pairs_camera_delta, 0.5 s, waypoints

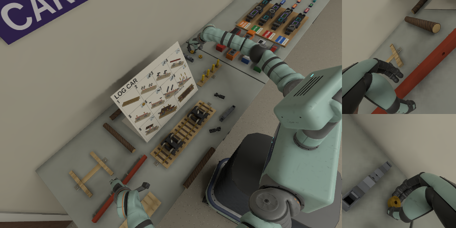R 139 -408 1201, 4 50 87, -75 -56 35, 17, tips 12 24 104, 19 54 105, 5 53 105. L -203 313 778, 2 47 88, 81 51 -29, 48, tips 13 -9 104, 20 -70 105, 6 -70 105. Base. Camera 1711, -4 -49 -87

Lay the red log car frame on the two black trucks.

R: position x=+0 y=+0 z=+0 rotation rx=-0.1 ry=+0.0 rz=+0.0 grip=-15 thumb thumb_x=+1 thumb_y=+12 thumb_z=-3 index index_x=-1 index_y=-7 index_z=-2 middle middle_x=+0 middle_y=-6 middle_z=-2 | L: position x=-4 y=-3 z=+1 rotation rx=+0.0 ry=-0.1 rz=+0.1 grip=-10 thumb thumb_x=+0 thumb_y=-6 thumb_z=+0 index index_x=+0 index_y=+5 index_z=+0 middle middle_x=+0 middle_y=+5 middle_z=+0 | base forward=+0 left=+0 turn_left=+0.0
